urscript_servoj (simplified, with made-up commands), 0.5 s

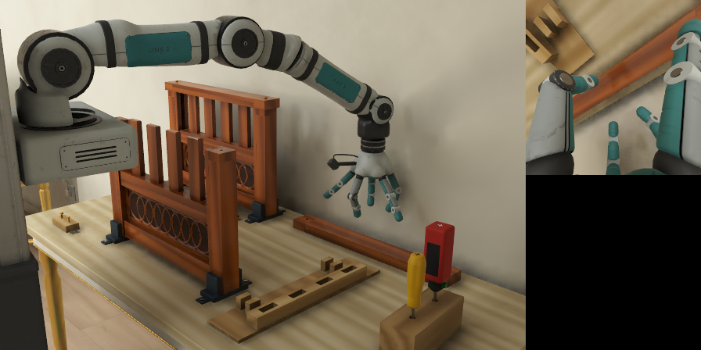R joints 5 80 41 0 59 -14, 780 -68 120, 0 0 -100, 99 16 0, 80, tips 0 -48 146, 112 -36 130, 28 39 147, -28 39 147, -112 -36 129. Torso joints 756. Base. Camera -218 -1112 650, 52 80 -30, 84 -55 -1
servoj([0.0944, 1.3915, 0.7194, -0.0020, 1.0290, -0.2514])
rq_move(126)
set_thumb([0.000, -0.048, 0.146])
set_index([0.112, -0.036, 0.130])
set_middle([0.028, 0.039, 0.147])
set_ring([-0.028, 0.039, 0.147])
set_little([-0.112, -0.036, 0.129])
set_torso([0.756])
set_base([0.000, 0.000, 0.0000])

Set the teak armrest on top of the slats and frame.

servoj([0.0945, 1.3742, 0.7340, -0.0021, 1.0322, -0.2516])
rq_move(125)
set_thumb([0.000, -0.049, 0.146])
set_index([0.114, -0.037, 0.129])
set_middle([0.029, 0.039, 0.147])
set_ring([-0.028, 0.038, 0.147])
set_little([-0.113, -0.036, 0.129])
set_torso([0.730])
